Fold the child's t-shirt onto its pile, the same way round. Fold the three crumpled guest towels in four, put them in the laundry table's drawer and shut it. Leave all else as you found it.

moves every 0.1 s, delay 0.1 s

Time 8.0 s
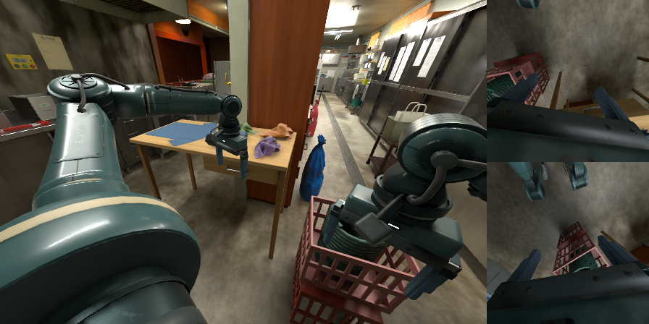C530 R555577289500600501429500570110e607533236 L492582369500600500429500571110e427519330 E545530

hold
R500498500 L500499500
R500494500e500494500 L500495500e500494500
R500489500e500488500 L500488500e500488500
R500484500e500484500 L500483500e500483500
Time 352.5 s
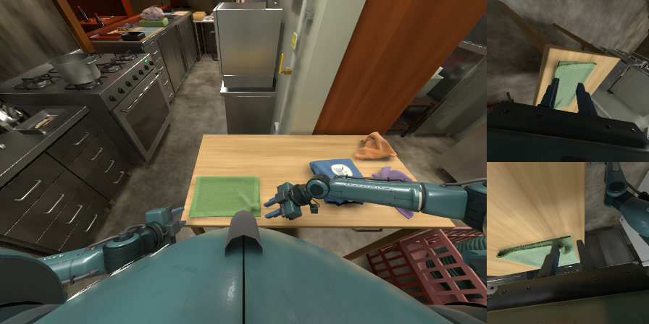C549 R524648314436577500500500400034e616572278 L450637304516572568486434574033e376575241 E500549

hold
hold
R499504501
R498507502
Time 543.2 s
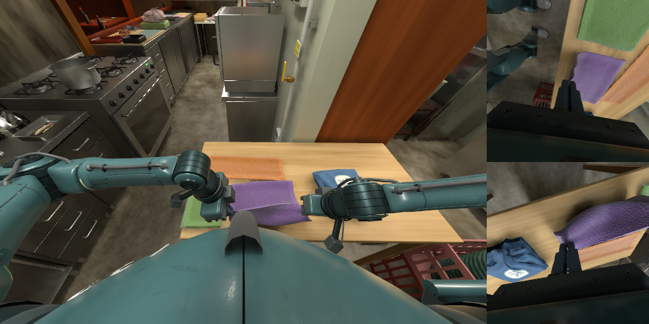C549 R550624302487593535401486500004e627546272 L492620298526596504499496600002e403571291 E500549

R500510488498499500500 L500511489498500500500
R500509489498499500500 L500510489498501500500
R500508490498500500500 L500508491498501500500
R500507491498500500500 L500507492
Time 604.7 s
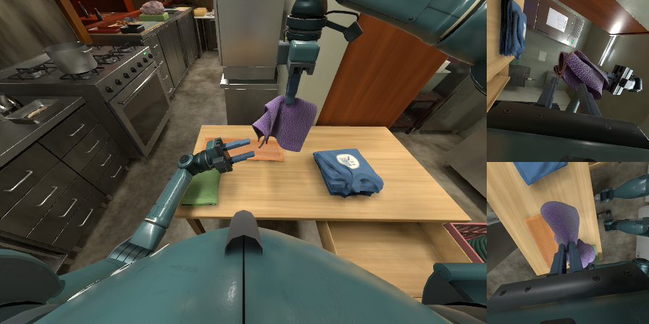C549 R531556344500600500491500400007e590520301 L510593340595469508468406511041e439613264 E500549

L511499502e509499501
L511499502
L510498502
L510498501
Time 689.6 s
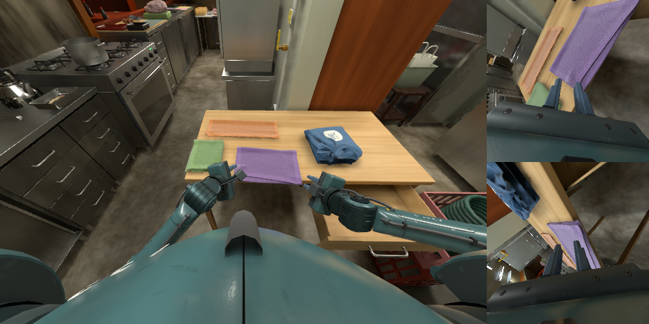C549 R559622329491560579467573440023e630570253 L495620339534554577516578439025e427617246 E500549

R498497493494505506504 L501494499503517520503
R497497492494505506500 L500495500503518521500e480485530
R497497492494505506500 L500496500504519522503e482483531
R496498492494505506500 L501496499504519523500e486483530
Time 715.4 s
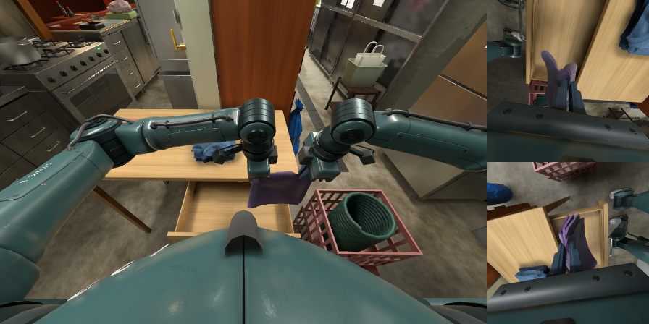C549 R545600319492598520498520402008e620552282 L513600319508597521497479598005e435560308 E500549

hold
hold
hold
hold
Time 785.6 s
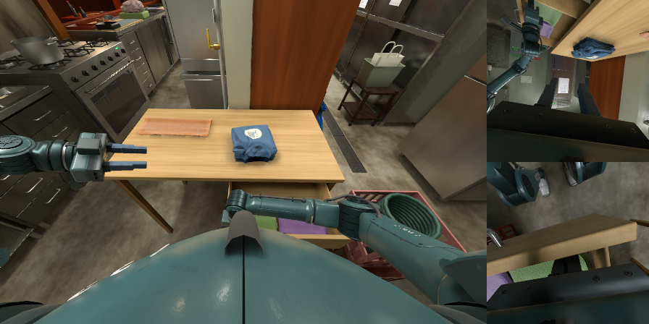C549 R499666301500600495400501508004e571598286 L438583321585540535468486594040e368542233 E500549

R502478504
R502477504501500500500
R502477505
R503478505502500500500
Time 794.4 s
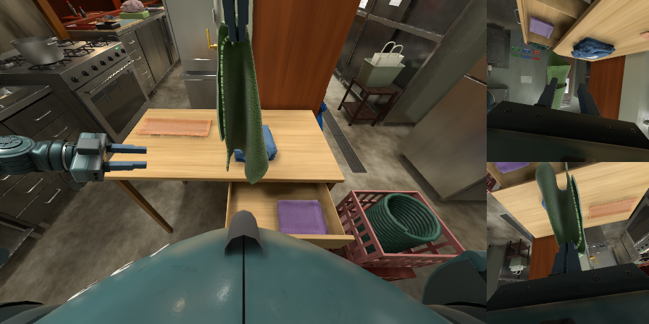C549 R500519328500582558400500499004e573494292 L438583321585540535468486594040e368542233 E500549

hold
hold
R501500500500503502500
R501500501500506504500
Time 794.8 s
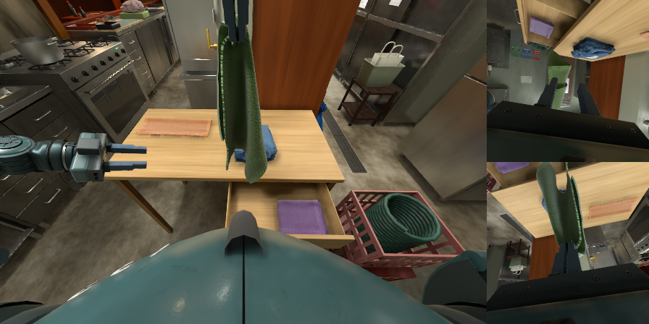C549 R500519328500582558400500500004e573494292 L438583321585540535468486594040e368542233 E500549

R501499502500508506500
R502499502500509507500
R502499502500510507500
R502500502500511508500
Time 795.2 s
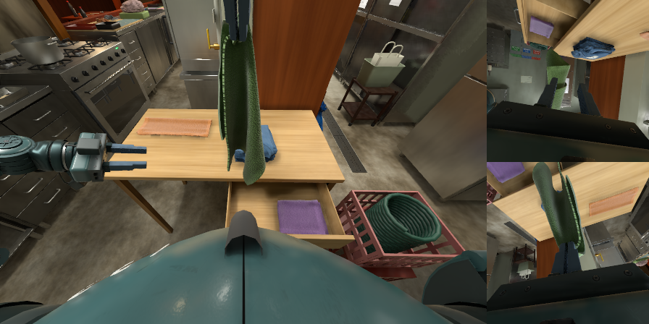C549 R501519329500582557401491512004e573494292 L438583321585540535468486594040e368542233 E500549

R502500503500512508500
R503499503500513509500
R503499503501513509500
R502499503501513509500
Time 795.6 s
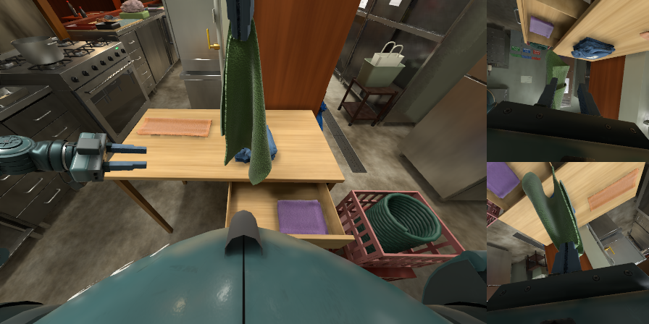C549 R502519330500582557407478530003e574494292 L438583321585540535468486594040e368542233 E500549

R502500503500514510500
R503500503500514510500e502498497
R503499502500514509500
R503498502500514509500
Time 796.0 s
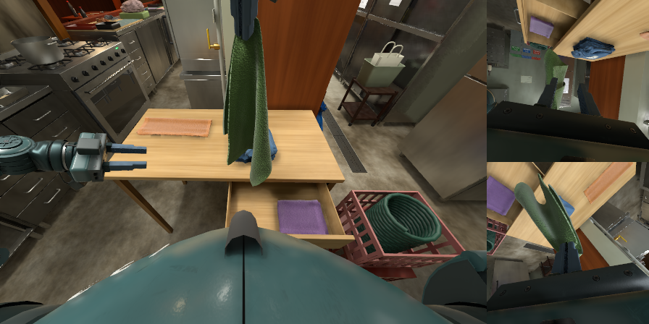C549 R503519331500582558420465548003e575494292 L438583321585540535468486594040e368542233 E500549

R502499502500513509500
R502500503500513509500
R502500503500512509500
R503499502500511508500
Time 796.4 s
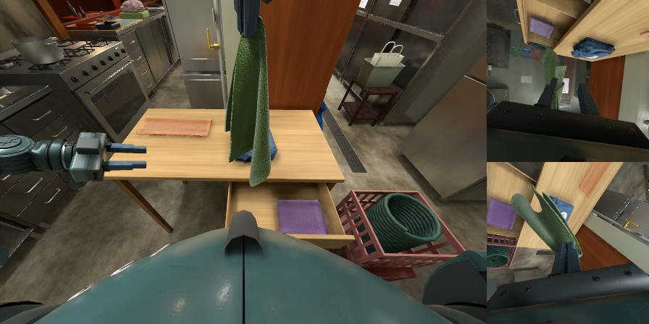C549 R504518333500582557437456563003e576494292 L438583321585540535468486594040e368542233 E500549

R503499502500510507500
R502499502500510507500
R501500502500509506500
R501500501500507505500
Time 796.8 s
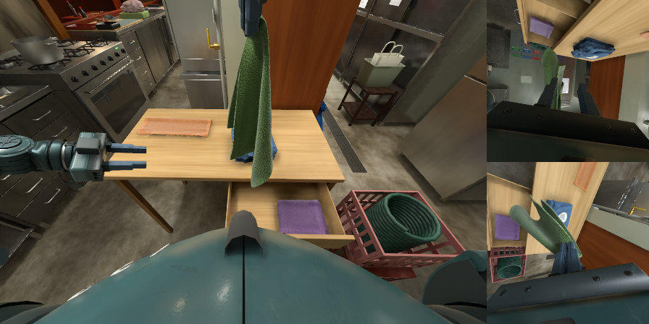C549 R505518334499582557452450572003e577494292 L438583321585540535468486594040e368542233 E500549

hold
hold
hold
B500501500
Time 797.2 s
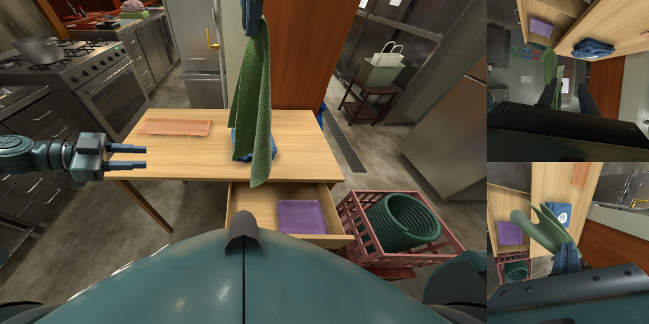C549 R505518334499582557457448574003e577494292 L438583321585540535468486594040e368542233 E500549

B500503500
B500507500
R499500500501501500500 B500512500
B501516500
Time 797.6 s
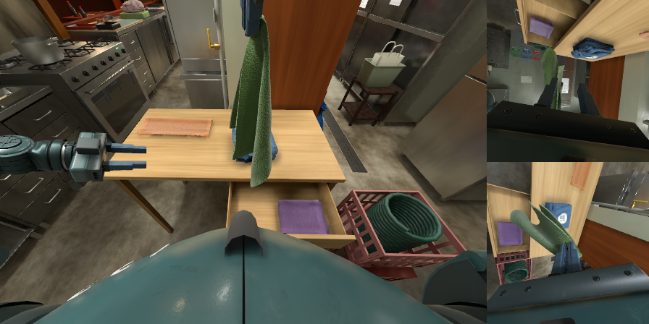C549 R505518334499582557457448574003e576494292 L438583321585540535468486594040e367542233 E500549

B501519501
B501523501
R500499500 B500526500
R499499500 B501529500
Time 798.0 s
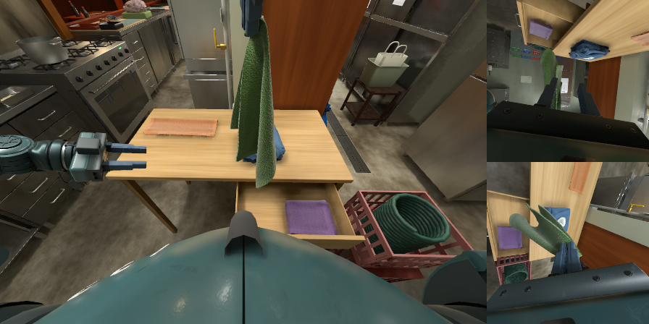C549 R505518334499582558458448574003e575494292 L438583321585540535468486594040e366542233 E500549

B501532501
B501534501
B501535501
B501536501
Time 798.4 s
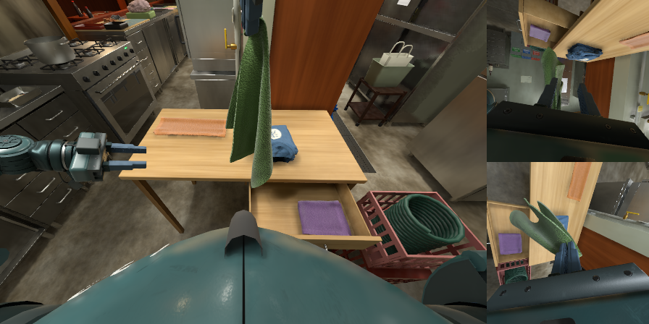C549 R505518334500582558458448574003e575494292 L438583321585540535468486594040e366542233 E500549

B501537501
B501537500
B501536500
B501536501
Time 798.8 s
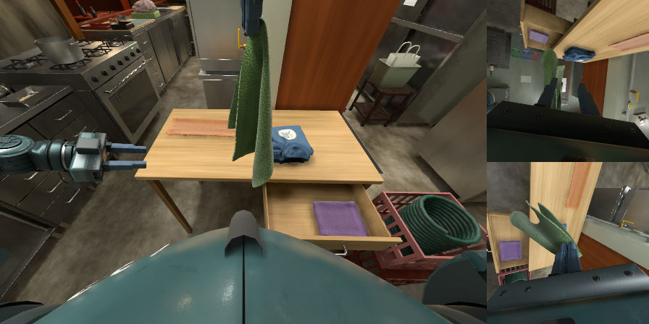C549 R505518334500582558457448574003e575494292 L438583321585540535468486594040e366542233 E500549

B501535501
B501533501
B501530501
B501528500
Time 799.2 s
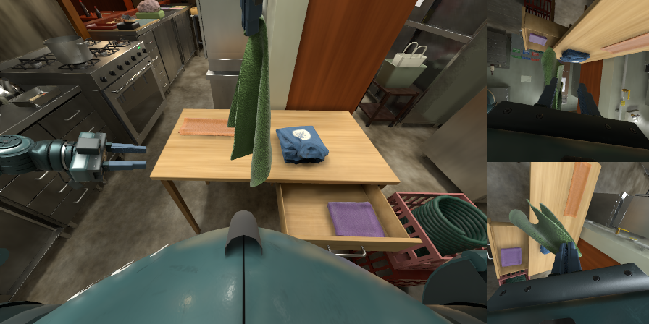C549 R505518334500582558457448574003e575494292 L438583321585539535468486594040e367542233 E500549

B501525500
B500521500
B500518501
B500514501
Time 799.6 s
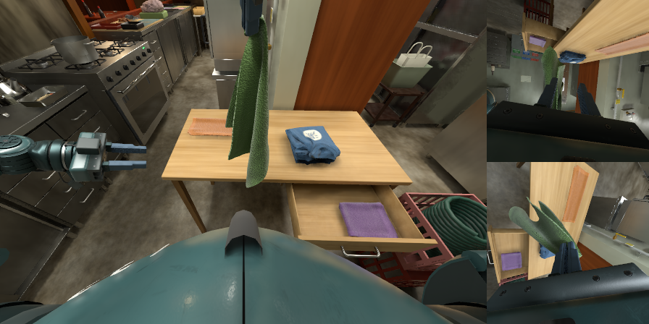C549 R505518334500582558457448574003e576494292 L438583321585539535468486594040e367542233 E500549

B501510500
B501506500
hold
hold
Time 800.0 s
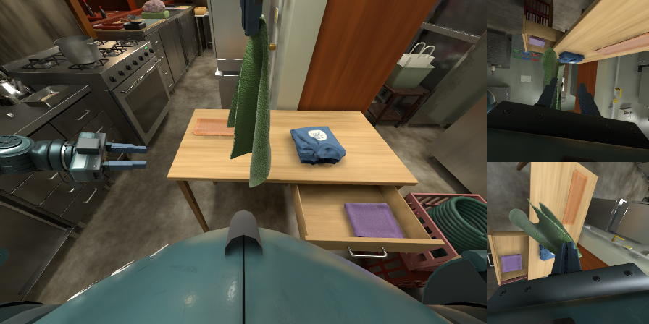C549 R505518334500582558458448574003e577494292 L438583321585540535468486594040e368542233 E500549

hold
hold
hold
hold
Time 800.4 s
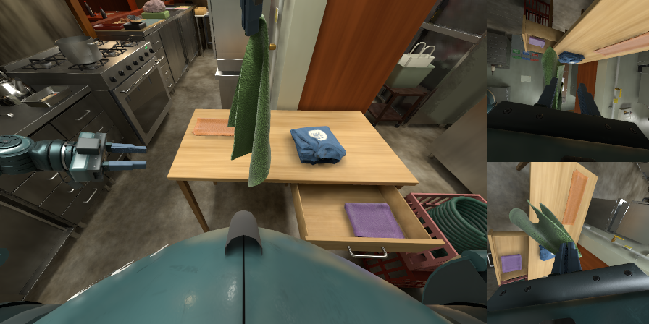C549 R505518334500582558458448574003e577494292 L438583321585540535468486594040e368542233 E500549

hold
hold
hold
hold
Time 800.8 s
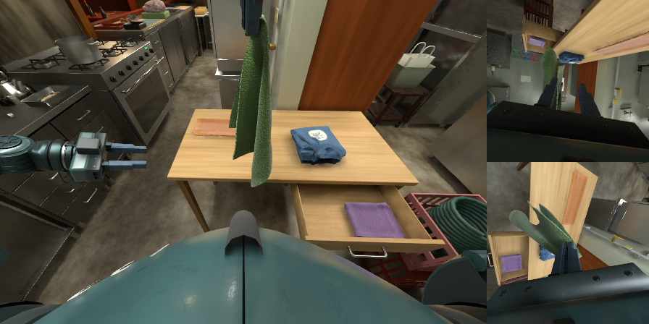C549 R505518334500582558458448574003e577494292 L438583321585540535468486594040e368542233 E500549

hold
hold
hold
hold
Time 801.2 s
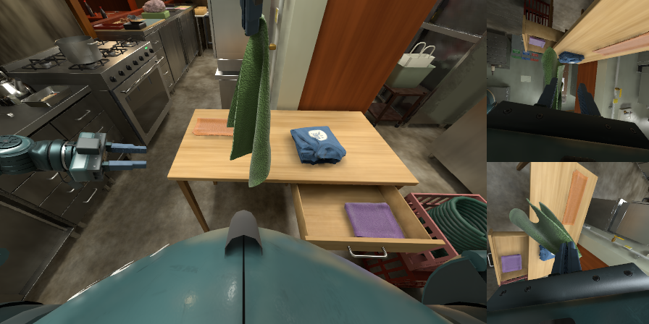C549 R505518334500582558458448574003e577494292 L438583321585540535468486594040e368542233 E500549

hold
hold
hold
hold
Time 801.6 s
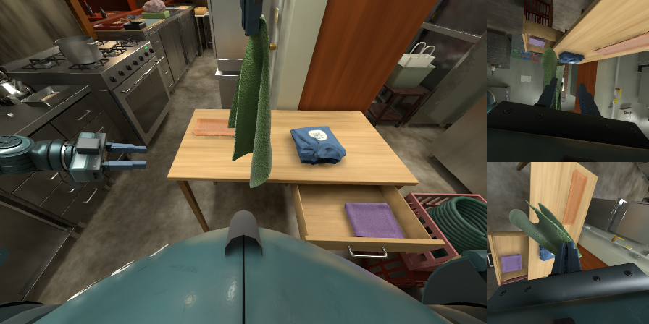C549 R505518334500582558458448574003e577494292 L438583321585540535468486594040e368542233 E500549

hold
L501499500
L507495500500499499500
L513490500500498498500
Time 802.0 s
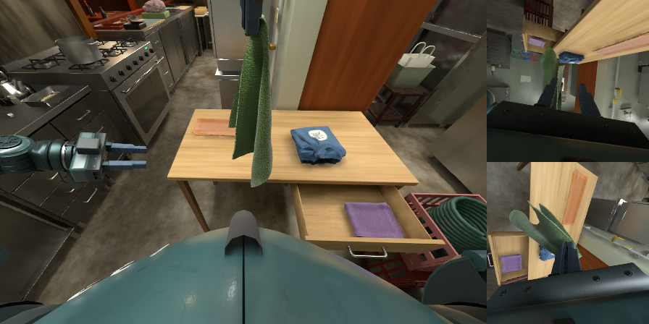C549 R505518334500582558458448574003e577494292 L438583321585539535468486594040e368542233 E500549

L518486500499498497500
L520485501499498496497
L522485502500497496500
L524485502499496496500
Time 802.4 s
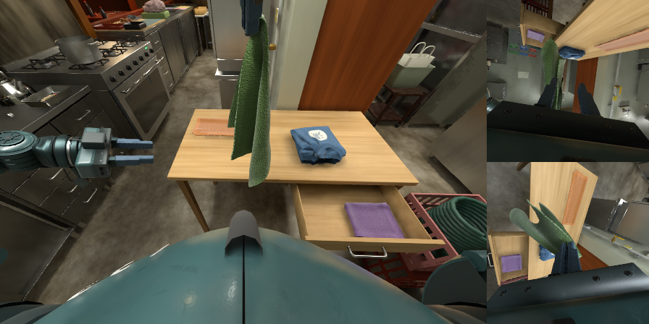C549 R505518334500582558458448574003e577494292 L446577321586536538464489593037e368542234 E500549

L526485503499496495500
L527486504499497495497
L527488505499497495500
L528490505499496495500
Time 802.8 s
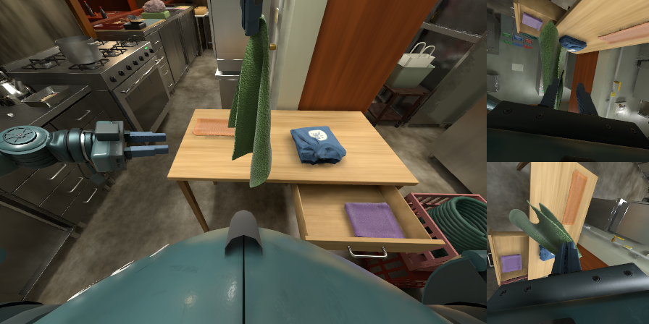C549 R505518334500582558458448574003e577494292 L458571323586530542459493591034e368544240 E500549

L528491505499496495500
L527494506499496495496
L526496507499496495500
L524498508500496495500
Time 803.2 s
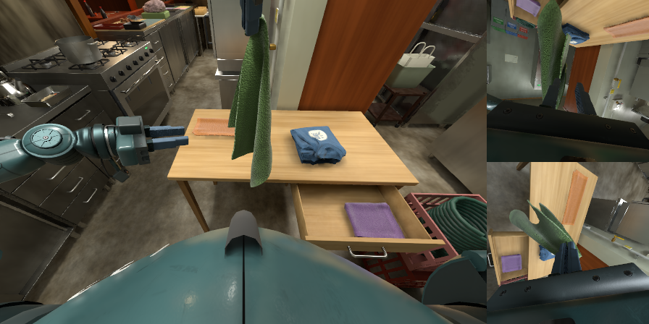C549 R505518334500582558458448574003e577494292 L470567326585524547453498588030e370547249 E500549

L519499507500496496500
L515500505500498497500e504488519
Re500500500 L514499504501499497500e506480519
Re500500500 L511501506501497499500e508474521
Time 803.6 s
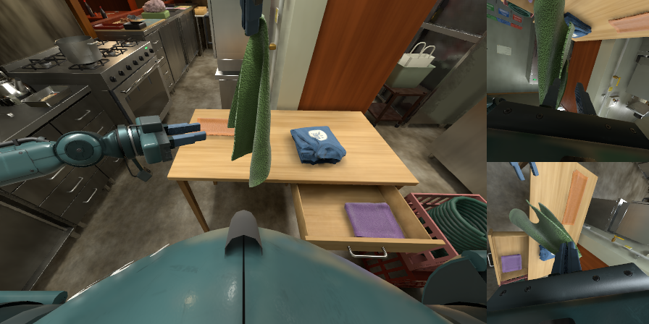C549 R505518334500582558458448574003e577494292 L479567328584519550449500586030e372543259 E500549

L512503510501496499500e512475525
L513505514501496499500e515482528
L514506513501497498500
L512505510501497498500
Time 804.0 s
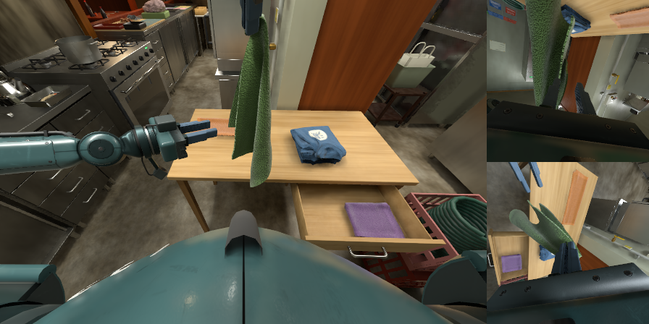C549 R505518334500582558458448574003e577494292 L485568333582516555445500583030e378535270 E500549

L506503506
hold
hold
hold
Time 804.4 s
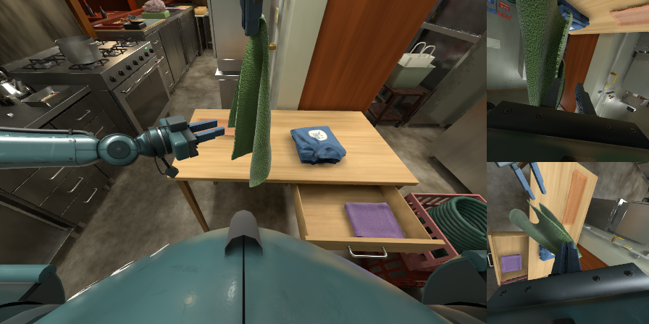C549 R505518334500582558457448574003e577494292 L487569335581514557443500582030e380534273 E500549

L502500501
L504501503
L505501505
L505501507
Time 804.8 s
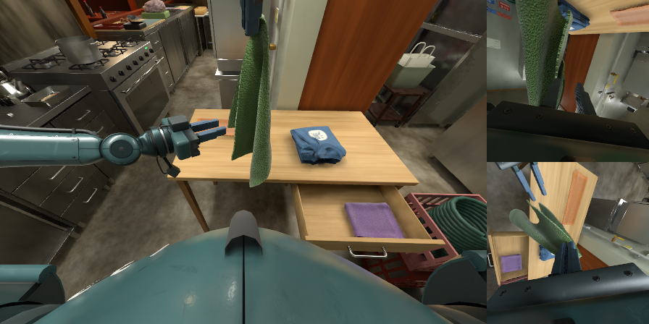C549 R505518334500582558458448574003e577494292 L488569337581514556443500582030e381534275 E500549

L506502506
L507502505
L507502506
L507502506
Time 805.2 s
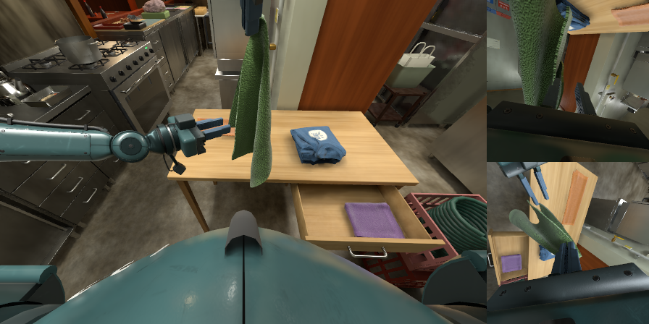C549 R505518334500582558458448574003e577494292 L491570339581514556443500582030e384533279 E500549

L507501505
L507500504
L506501504
L504501503501500500494
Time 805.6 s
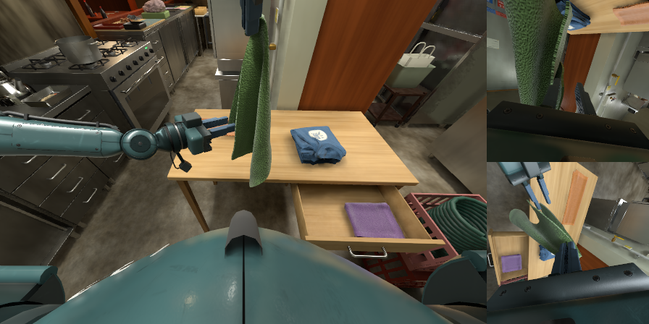C549 R505518334500582558458448574003e577494292 L494570341581514556443500582030e387533282 E500549

L503500501
L502500499500500500488
L501500498
L501500498500500500494
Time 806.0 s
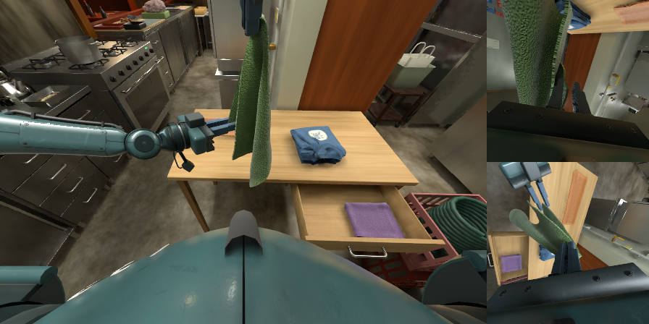C549 R505518334500582558458448574003e577494292 L495570341581514556443500582018e387532283 E500549

L501500498
L502500497500500500497
L502500497
L501500498500500500495
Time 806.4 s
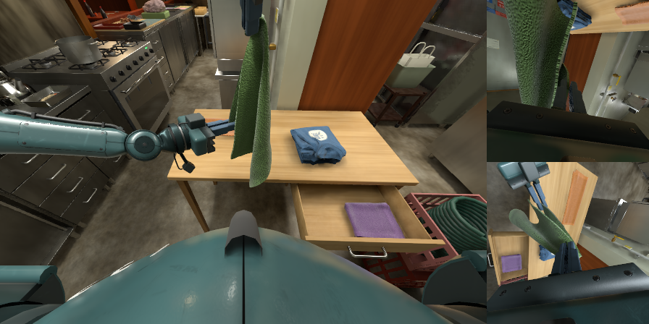C549 R505518334500582558458448574003e577494292 L496570340581514557443500582007e388532284 E500549

L501500498
L501500498
L501500499
hold
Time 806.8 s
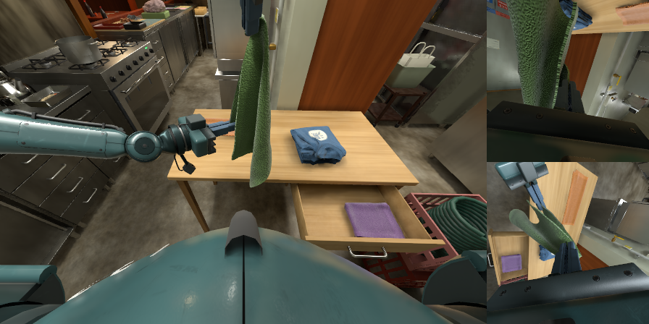C549 R505518334500582558458448574003e577494292 L496570340581514557443500582003e388532284 E500549

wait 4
R501500500500497498500 L499498500499500502500
R502500501500494496500 L497496499499501503500
R503500501500493496500 L496495499499501504500
R502501500500492496500 L495496499499501505500
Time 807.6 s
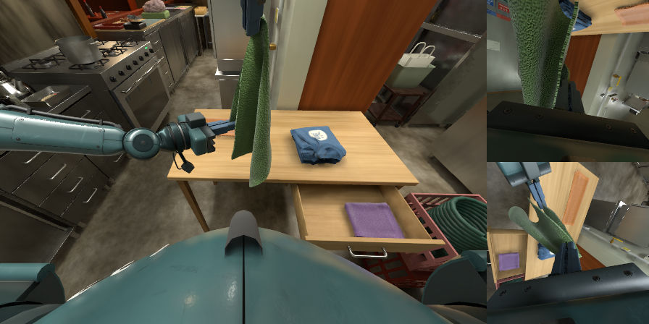C549 R506518334499582558451449571003e577495292 L496569339581517556444499583003e388528283 E500549

R502501500500491495500 L496495499499501505500
R503501501500491494500 L496494499498501505500
R503501501500490494500 L495494499498502506500
R503501501500489493500 L495494500499502506500
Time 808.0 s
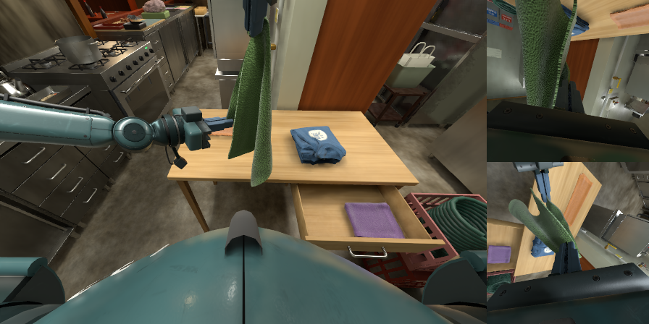C549 R507519334498582557438454564003e579496292 L494567339581524554445497583003e388521280 E500549

R503501501500489493500 L495494500499502506500
R504502501500489493500 L495493499498502506500
R504502501499488493500 L494493499498501506500
R504502501499487492500 L494493500498501507500
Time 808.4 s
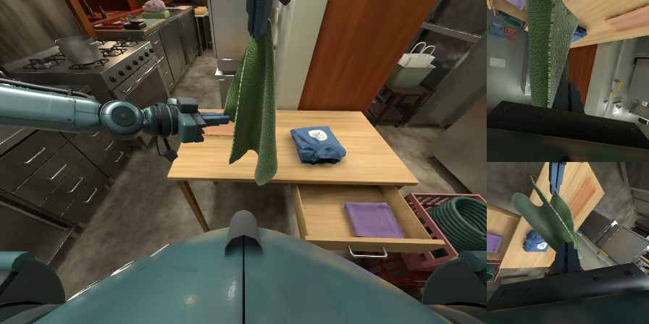C549 R508519335497582557424461552003e581497293 L491564339580533551448494585003e389513277 E500549

R504503501500487492500 L494492500498502507500
R505503501500487492500 L494492499498502507500
R505502501500486491500e506501498 L494492499498502508500
R505502501500486491500e506500498 L494493500498502508500
